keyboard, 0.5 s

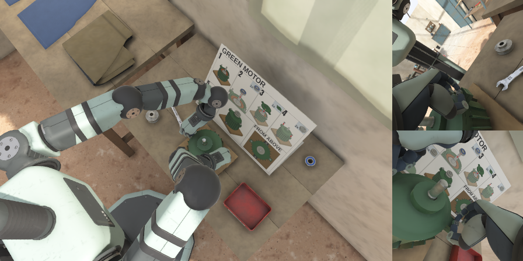R 2 1017 257, 4 100 2, 84 -4 55, 4, tips 14 26 90, 15 48 91, 6 36 61, -8 34 54. L -100 1016 368, -6 100 -4, 84 7 53, 4, tips 14 -26 90, 15 -49 92, 5 -37 61, -8 -34 54. Base. Camera 1136, -7 94 34, 100 8 0

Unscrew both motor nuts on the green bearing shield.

R> r1 w2 q46 x4 thumb 0 2 0 index 0 -2 -1 middle 0 0 -4 ring 0 0 -3 L> d2 r1 s1 q46 j1 x4 thumb 1 -1 -1 index 0 2 0 middle 0 0 -3 ring 0 0 -3
